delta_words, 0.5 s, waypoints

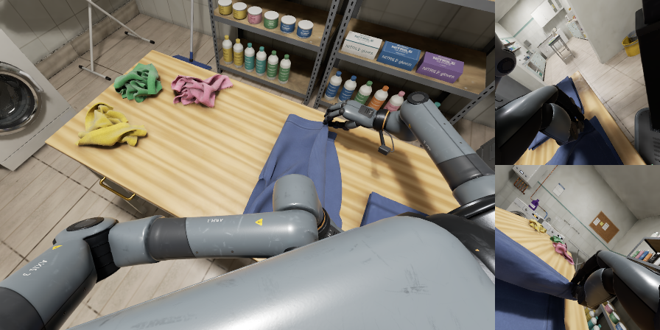R 275 605 509, -44 84 33, -71 -55 44, 0, tips 17 44 121, 25 60 125, 6 60 125, -13 53 121. L 168 564 81, 1 100 -1, -89 2 45, 0, tips 18 -44 120, 25 -59 125, 6 -58 124, -13 -53 121. Base. Head -18 60. Camera 1484, 0 87 50, 100 0 0

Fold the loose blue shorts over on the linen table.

R right 14 down 37 near 7 tipaway 2 ccw 1 tipleft 3t503520490i499483493m500490496r500500500 L right 23 down 65 near 13 tipaway 0t502482492i499517493m500507497r500500500 B500500500
